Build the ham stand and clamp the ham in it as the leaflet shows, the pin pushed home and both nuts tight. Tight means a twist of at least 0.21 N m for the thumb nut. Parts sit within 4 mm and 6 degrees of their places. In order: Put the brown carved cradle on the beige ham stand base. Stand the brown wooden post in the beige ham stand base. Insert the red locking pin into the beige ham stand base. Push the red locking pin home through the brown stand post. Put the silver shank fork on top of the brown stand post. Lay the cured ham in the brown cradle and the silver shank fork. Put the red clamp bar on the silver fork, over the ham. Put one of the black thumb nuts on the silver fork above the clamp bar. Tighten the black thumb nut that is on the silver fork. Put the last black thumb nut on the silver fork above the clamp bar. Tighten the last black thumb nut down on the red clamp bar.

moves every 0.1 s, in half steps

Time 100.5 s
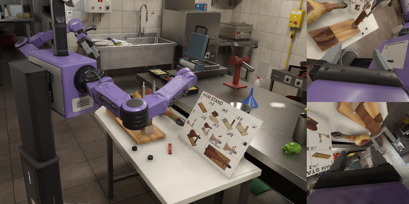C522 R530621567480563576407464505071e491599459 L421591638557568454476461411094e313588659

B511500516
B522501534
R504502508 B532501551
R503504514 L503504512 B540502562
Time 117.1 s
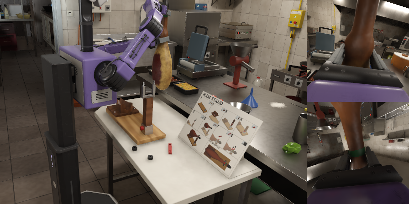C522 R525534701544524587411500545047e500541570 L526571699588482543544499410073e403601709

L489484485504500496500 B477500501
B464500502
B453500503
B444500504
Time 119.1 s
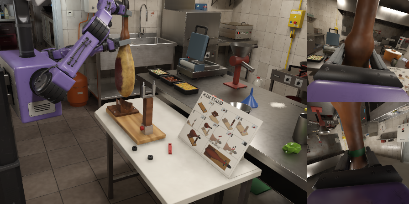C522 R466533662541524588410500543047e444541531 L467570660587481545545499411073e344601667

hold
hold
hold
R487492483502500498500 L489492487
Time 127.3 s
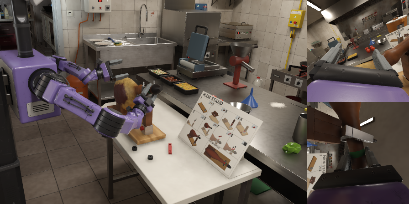C522 R508617580542449575430429491044e468611464 L467603621591485538540558428094e359611661

hold
hold
R500504500
R498506496
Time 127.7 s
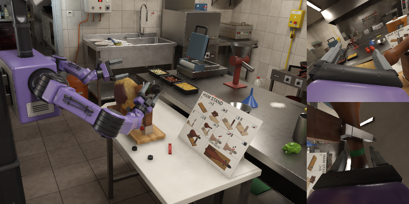C522 R508618580542449575430429491068e468611464 L467603621591485538539558429094e359611661

R493510488
R483518473
R476528459
R472532453
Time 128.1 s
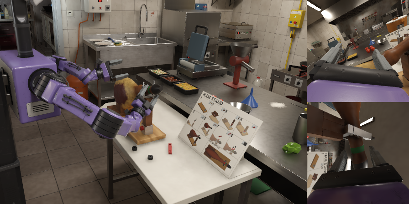C522 R506620577542449575430429491068e467610461 L467603621591485538539558428094e359611661

R476530457
R482520469
hold
hold
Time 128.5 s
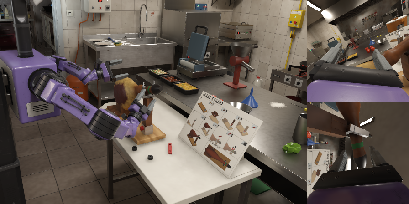C522 R502624571542450575430429491068e465610458 L467603621591485538540558429094e359611661

R498502498
R500500498
L500500500
R500500498498500502500 L498496502e498508498
R499500490495502510500 L490480507498498502500e490498505
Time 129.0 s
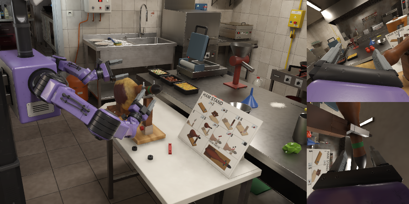C522 R502624570542450576430429491068e465610458 L467603621591485538540558429094e359611661

R497498478491504524500 L477458519494496502500
R496498462486508539500 L458426532488494503500
R495500448483512555500 L444400543484494505500
R497506444481514565500 L431384551482494507500
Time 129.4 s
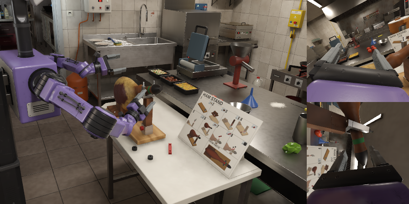C522 R502624566552463577444417498068e461604451 L462594625590488541540555427094e355607664

R499516444478514569500 L425380556480492509500
R505526448478514571500 L423382560478492509500e431434522
R508538452480516571495 L419386564476490509500e429444518
R514546459482516571500 L415392566476490509500
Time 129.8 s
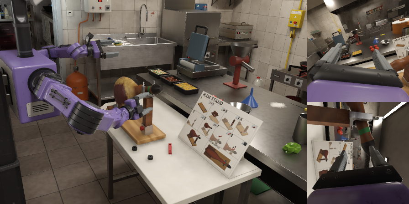C522 R503627558566490575474404510068e452595441 L452578633589497545541549423094e344596668

R516554465484516571496 L410398569474488509500
R522560471486516569500 L404406573473488511500
R525568475486518569495 L398418577471488511500
R531576482488518569500 L392434583469488512500e384458490
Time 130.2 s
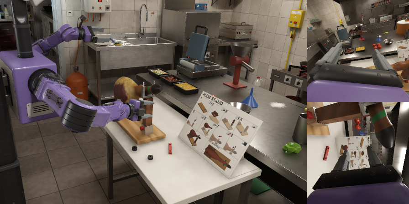C522 R506635552570523568512403519054e449593439 L438562644586508550543540419094e331589669

R535580486488520569494 L385450586467488512500e373458477
R539588490490520572500 L381468590465486512500e363468469
R542596492490522574493 L377488590463486512500e366490461
R548604496492524576500 L377512590463486512500
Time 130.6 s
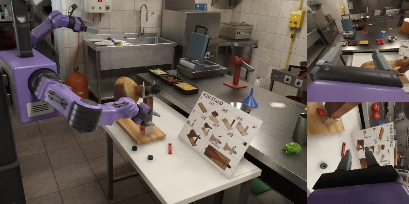C522 R512648550563552558549416522041e454595442 L420554658582522553547528416094e310584665

R552610501494526580496 L379532588463486514500
R558614507496528584500e560554573 L383554586465486512500
R560614511498530586500 L388572582467486512500
R559608513499532590500 L394588577469488512500
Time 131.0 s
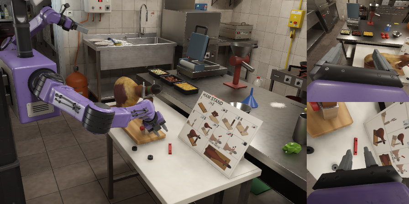C522 R522668550539579547586450513037e463602453 L399561673575539553552514416094e291588655

R555596515503532588500 L398600571469488512500
R547574514506528576500 L404608567471490511500
R537552512507522560500 L409612563473490511500
R524528507504514538500 L423600552478492509500
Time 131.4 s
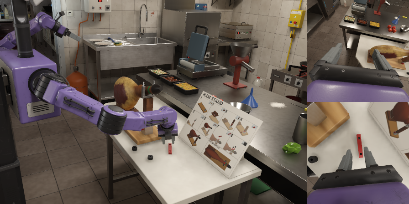C522 R530681552508589545600492498037e471610468 L384577685569552550556504418094e276594642

L438580539484492507500
L461552524
hold
L494510504498498502500
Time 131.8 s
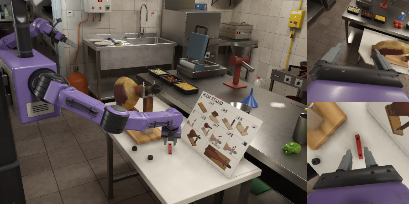C522 R532683553502589546600500495037e472611472 L376587690566557548559500419094e271596635

hold
hold
hold
R500500500
hold
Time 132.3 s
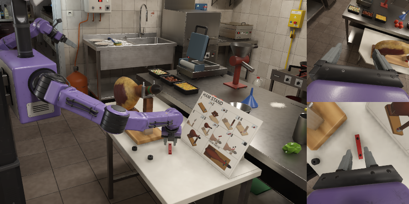C522 R532683553502589546600500495037e472611472 L375588690566558548559500420094e271596636

hold
L500500500
hold
L500500500
hold
L502500498
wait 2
L500500500
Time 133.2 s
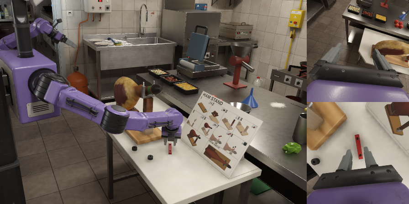C522 R532683553502589546600500495037e472611472 L376588690566558548559500420094e271596636

hold
R500502504
R502508508502500500500
R505518516
R507528522504498500500
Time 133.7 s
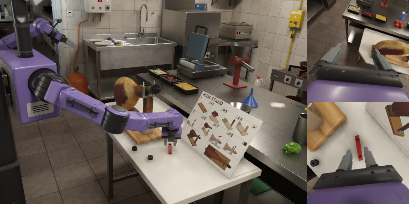C522 R532684554502589546600500495037e472612473 L376588690566558548559500420094e271596636

R507536524
R505540520
R501536514
R499530510
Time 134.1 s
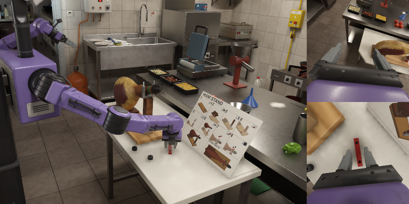C522 R533690557501588547600501496037e473615478 L376588690566558548559500420094e271596636

R500520506
hold
hold
hold
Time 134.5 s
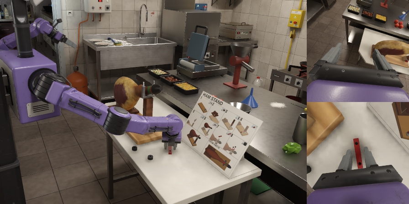C522 R533692558502588547600500496037e473616479 L376588690566558548559500420094e271596636

R500500500500500500463
hold
hold
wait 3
R500486500
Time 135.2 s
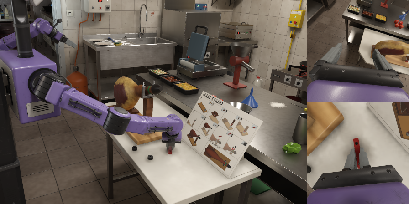C522 R533692558502588547600500496015e473616479 L376588690566558548559500420094e271596636

R500470498
R503446486496500502500
R506428470492496504500
R507412446484492509500
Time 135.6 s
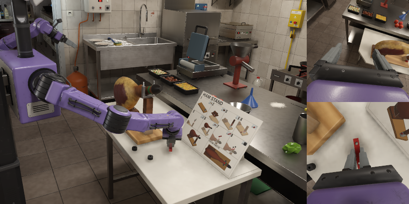C522 R533686556501589546600501496015e473613477 L376588690566558548559500420094e271596636

R506404424477490513500
R498396414471490515500
R486386415469490514500
R470376428469494512500
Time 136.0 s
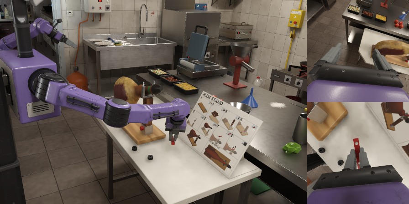C522 R534670544494594534600507501014e474604473 L376588690566558548559500420094e271596636

R455370444471498511500
R442366461476502507500e486454461
R431366476478506503500
R424368492480508501500
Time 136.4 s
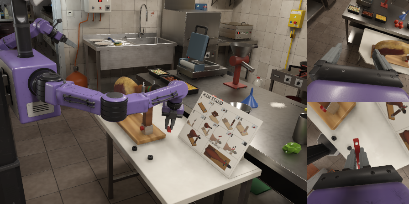C522 R527652537490597522599510500014e472596466 L376588690566558548559500420094e271596636

R420370504482512497500
R417372516486514495500
R415376526488518493500
R414378538492522494500
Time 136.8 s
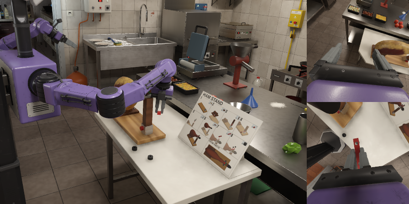C522 R513630539494599513599507491014e470590463 L376588690566558548559500420094e271596636

R415382548494524492500
R417388560497530490500
R418394572501534488500e518468545
R423404586505540484500e521468557
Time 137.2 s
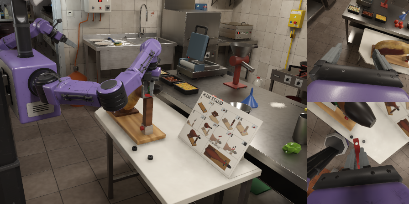C522 R500612547501599511597502476014e471585467 L376588690566558548560500420094e271596636

R431414599509544482500e524470573
R442430613513550481500e526474587
R458446624519556481500 Le498498498
R479472635523560479500
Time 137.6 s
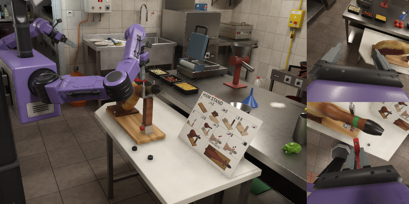C522 R491599563515598515587494452014e475580479 L376588690566558548560500420094e271596636

R499496640527562479500
R521522639531564480500
R537538634533562480500
R542542614529552483500
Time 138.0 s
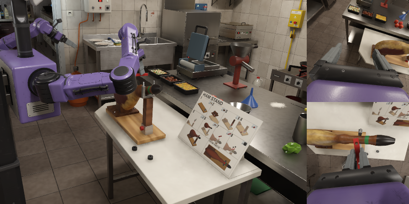C522 R492601585531593521565495424014e478581496 L376588690566558548560500420094e271596635

R537538590523542487500
R525526555516526491500
hold
hold
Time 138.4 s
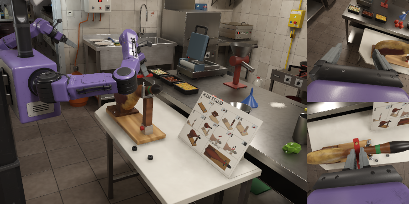C522 R496605597540589523550500414014e478585505 L376588690566558548560500420094e271596635

hold
hold
hold
hold
hold
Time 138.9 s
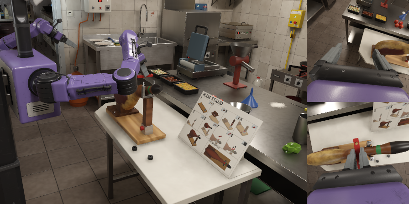C522 R497606597541588524550500413014e478585505 L376588690566558548559500420094e271596635

hold
R504500494
R509502486
R513504475
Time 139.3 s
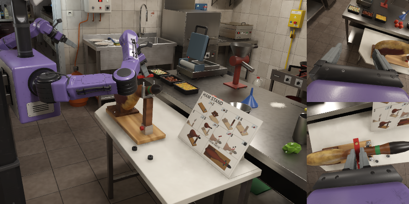C522 R498606596541588524549500413014e478585504 L376588690566558548559500420094e271596635

R520506465
R522506459
R522506459
R520508465
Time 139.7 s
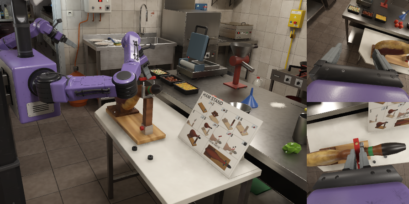C522 R501607590541588524550501413014e479586498 L376588690566558548559500420094e271596635

R513510475
R509514484
R504514492e500512492
R502514498e500512498
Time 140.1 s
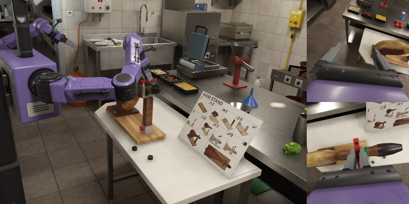C522 R502609587541588524550501413014e479588495 L376588690566558548559500420094e271596635

R500510500e500512502 Le498496496
hold
hold
hold
